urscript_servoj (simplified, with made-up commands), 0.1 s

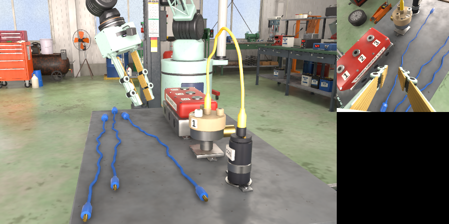R joints 36 42 106 36 41 83, 701 -329 120, 19 35 -92, 53 -82 -21, 41. Torso joints 146. Camera 1737 -433 331, -95 18 -25, 19 98 -1
servoj([0.6341, 0.7341, 1.8526, 0.6362, 0.7213, 1.4559])
rq_move(196)
set_torso([0.146])

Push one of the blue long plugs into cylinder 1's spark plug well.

servoj([0.5993, 0.7082, 1.8890, 0.3894, 0.6435, 1.7480])
